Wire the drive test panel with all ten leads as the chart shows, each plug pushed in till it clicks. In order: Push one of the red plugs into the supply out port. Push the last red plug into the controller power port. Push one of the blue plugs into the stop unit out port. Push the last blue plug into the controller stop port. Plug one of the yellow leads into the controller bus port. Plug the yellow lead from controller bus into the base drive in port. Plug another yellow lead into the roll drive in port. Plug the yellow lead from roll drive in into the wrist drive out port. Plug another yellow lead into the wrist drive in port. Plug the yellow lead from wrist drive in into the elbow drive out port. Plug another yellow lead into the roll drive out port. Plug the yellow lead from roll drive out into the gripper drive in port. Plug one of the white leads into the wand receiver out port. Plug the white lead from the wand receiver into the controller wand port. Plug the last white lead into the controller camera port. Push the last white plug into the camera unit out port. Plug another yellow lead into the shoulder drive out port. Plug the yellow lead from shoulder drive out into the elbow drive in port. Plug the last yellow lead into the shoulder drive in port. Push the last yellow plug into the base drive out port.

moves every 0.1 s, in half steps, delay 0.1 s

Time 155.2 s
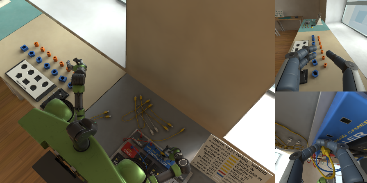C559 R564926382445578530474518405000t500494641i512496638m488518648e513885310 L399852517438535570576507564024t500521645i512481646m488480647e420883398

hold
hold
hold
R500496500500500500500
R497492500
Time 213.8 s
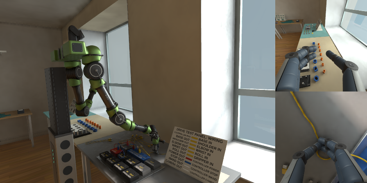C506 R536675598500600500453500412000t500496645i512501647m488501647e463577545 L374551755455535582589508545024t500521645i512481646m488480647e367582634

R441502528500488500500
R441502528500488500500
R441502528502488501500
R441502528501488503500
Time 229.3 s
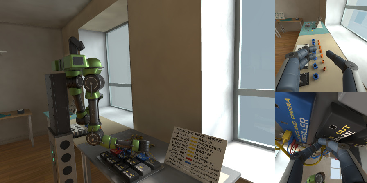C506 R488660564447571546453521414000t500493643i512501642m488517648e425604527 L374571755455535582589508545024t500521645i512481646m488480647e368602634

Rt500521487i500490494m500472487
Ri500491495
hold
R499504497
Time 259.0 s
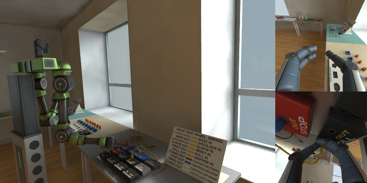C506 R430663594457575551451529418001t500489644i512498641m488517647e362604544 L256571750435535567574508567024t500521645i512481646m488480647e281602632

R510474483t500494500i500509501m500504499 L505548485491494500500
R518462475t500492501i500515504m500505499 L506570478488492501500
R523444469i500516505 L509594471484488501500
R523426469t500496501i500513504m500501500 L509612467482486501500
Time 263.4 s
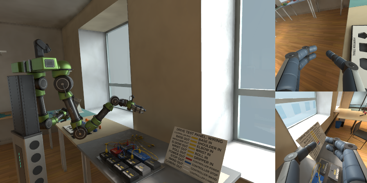C506 R511570561584534457457492410023t500479645i512520646m488520646e391602550 L261633734423556530554533577024t500521645i512481646m488480647e283604618

B502478494
R505504494 B503471493
B504464491
B504457489
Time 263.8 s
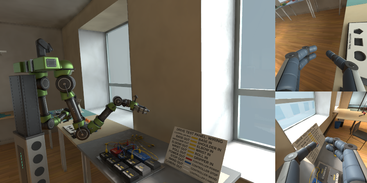C506 R519570553583534455455492411023t500479645i512520646m488520646e398602545 L272633730423556532556533576024t500521645i512481646m488480647e291604614

B504451487
B505446485
B505441484
B506437483
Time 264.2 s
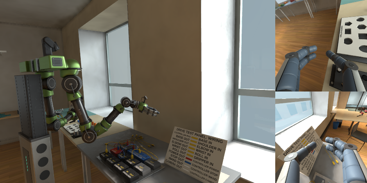C506 R536570534581534452452492413023t500479645i512520646m488520646e414602532 L297633720425556534559533574024t500521645i512481646m488480647e310604605

B506434483
B506431482
B506429481
B506428481
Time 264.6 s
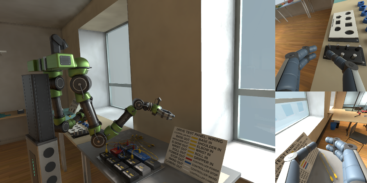C506 R559570508578534448448492415023t500479645i512520646m488520646e435602513 L329633706426556538562533571024t500521645i512481646m488480647e335604591

B506428481
B506428481
B507429481
B506431482
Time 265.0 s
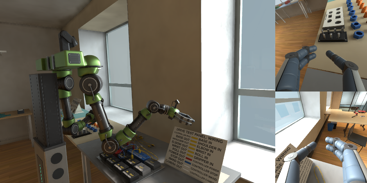C506 R581570478575534444443492418023t500479645i512520646m488520646e458602490 L362633689429556542566533567024t500521645i512481646m488480647e362604573

B506435483
B505439484
B505443485
B505448486
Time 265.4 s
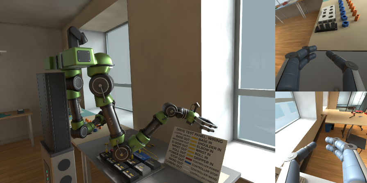C506 R600570451573534440439492421023t500479645i512520646m488520646e477602468 L391632672431556546569533564024t500521645i512481646m488480647e386604556

B505454488
B504460489
B503466491
B502474493
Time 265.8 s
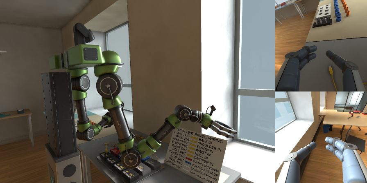C506 R611570431571534438436492423023t500479645i512520646m488520646e491602452 L411633660432556548571533562024t500521645i512481646m488480647e402604543

B502481495
B501489497
hold
hold
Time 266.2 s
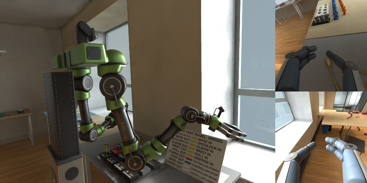C506 R616570424570534437435492424023t500479645i512520646m488520646e496602445 L418632654433556549572533561024t500521645i512481646m488480647e409604538

L496512503
L499524502
L502546501
L504566502
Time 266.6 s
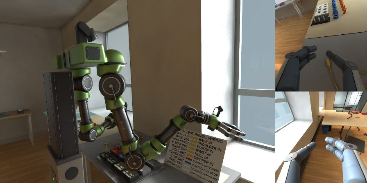C506 R615570425570534437435492424023t500479645i512520646m488520646e496602445 L417635656433556549572533561024t500521645i512481646m488480647e409604538

L504590506500502500500
L503604508
L503606508
L502596505501502498500
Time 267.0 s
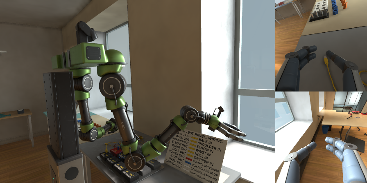C506 R615570424570534437435492424023t500479645i512520646m488520646e496602445 L418649656433556549572534560024t500521645i512481646m488480647e410604539

L501574503
L500552500
L498528499
hold
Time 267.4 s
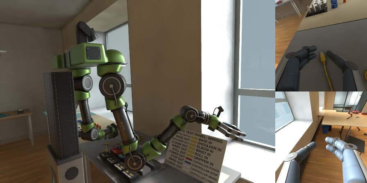C506 R615570424570534437435492424023t500479645i512520646m488520646e496602445 L419660657434556550573533560024t500521645i512481646m488480647e411604541

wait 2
L500500500
hold
L498500499
L496508498498498499500
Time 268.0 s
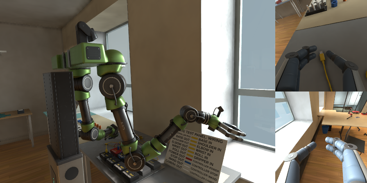C506 R615570424570534437435492424023t500479645i512520646m488520646e496602445 L419662657434556550573533560024t500521645i512481646m488480647e411604541

L493520497497498496500
L491536496497496496500
L490548493498496495500
L490552493497496496500
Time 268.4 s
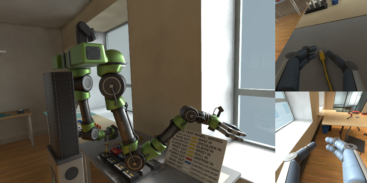C506 R615570424570534437435492424023t500479645i512520646m488520646e496602445 L418665657434557548573533561024t500521645i512481646m488480647e411604542

L492548494t500497500i500502500m500503499
L495538497t500497499m500504499
L496528498t500498500m500504500
L498516499t500499500m500501500
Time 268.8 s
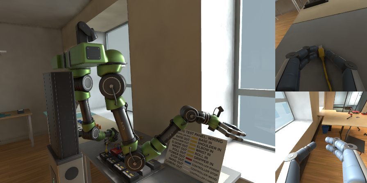C506 R615570424570534437435492424023t500479645i512520646m488520646e496602445 L417672656434559547572533561020t500519645i512482646m488482646e412604544

L498510499t500494498i500505498m500504498
Lt500500501i500500501m500501500
Lt500496499i500504499m500504499
Lt500500501i500500501m500500501
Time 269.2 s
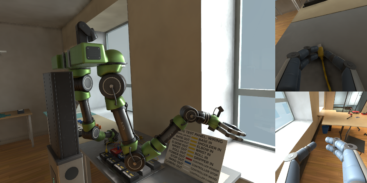C506 R615570424570534437435492424023t500479645i512520646m488520646e496602445 L417674656434559547572532561015t500516644i512484646m488485646e412603545

Lt500498500i500502500m500501500
Lt500494498i500504499m500504499
Lt500495498
hold
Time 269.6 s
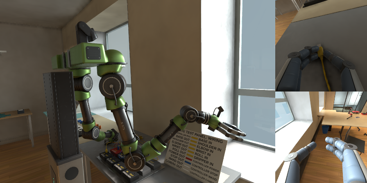C506 R615570424570534437435492424023t500479645i512520646m488520646e496602445 L417674656434559547572532561010t500514644i512487646m488486646e412603545

Lm500505499
Li500501500
Lt500497499
Lt500496499i500502500m500506498
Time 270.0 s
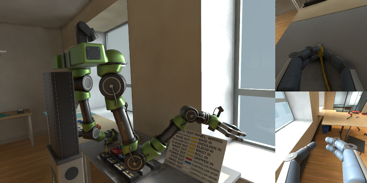C506 R615570424570534437435492424023t500479645i512520646m488520646e496602445 L417674656434559547572533561009t500513644i512489645m488486646e412603545

hold
Lt500494498i500503499m500508497
L498492499t500489495i500506497m500512495
L498482499t500488495i500507497m500513495
L498464499t500487495i500507497m500515494
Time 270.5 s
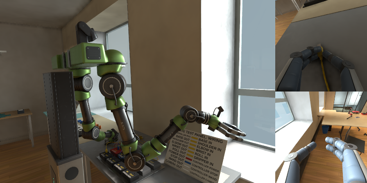C506 R615570424570534437435492424023t500479645i512520646m488520646e496602445 L417674656434559547572533561004t500511643i512494643m488486646e412603545

L499444497m500516493
L500416500t500488495i500503499m500518493
L502396496499500497500i500503499m500519492
L506384487496502494500t500487494m500520491
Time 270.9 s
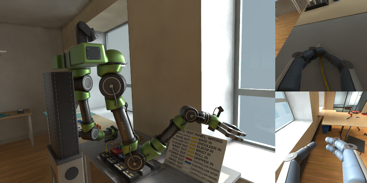C506 R615570424570534437435492424023t500479645i512520646m488520646e496602445 L417665656434559547572532561001t500510643i512499641m488485647e411604542

L515382476492502489500i500503499m500521491
L530396454483506479500t500484492i500504498m500523490
L546412435477508469500t500482491i500506497m500525488
L560432413468512459500t500480489i500507496m500527487
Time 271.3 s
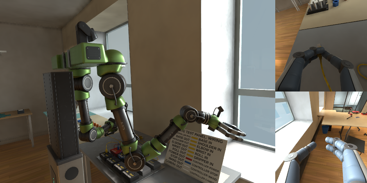C506 R615570424570534437435492424023t500479645i512520646m488520646e496602445 L420647652439566545576530558000t500509643i512500641m488485647e409604537

L573446400462514454500t500481490
L580456389457516449500
L584462387454516448500
L584466387451516449500
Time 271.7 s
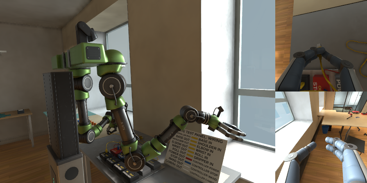C506 R615570424570534437435492424023t500479645i512520646m488520646e496602445 L432639637461586534586520547000t500509643i512502640m488485647e407605531

L584466387449514448500
L584468387448514450500
L584468387446514451500
L584470385446516451500
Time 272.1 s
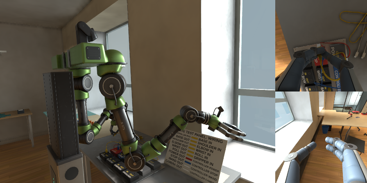C506 R615570424570534437435492424023t500479645i512520646m488520646e496602445 L446635618489599512593506536000t500509643i512502640m488485647e406605529

L584470385445516452500m500528486
L586470386444516454500
L585472388443514456500
L580484394446514459500
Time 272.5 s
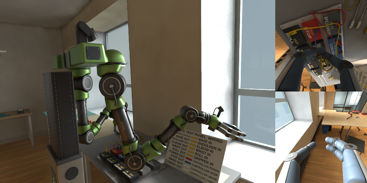C506 R615570424570534437435492424023t500479645i512520646m488520646e496602445 L460630600513598484596492528000t500509643i512502640m488485647e406605529

L573500404449512463500
L558526423459510470500
L544554443469506477500
L525584465480502486500
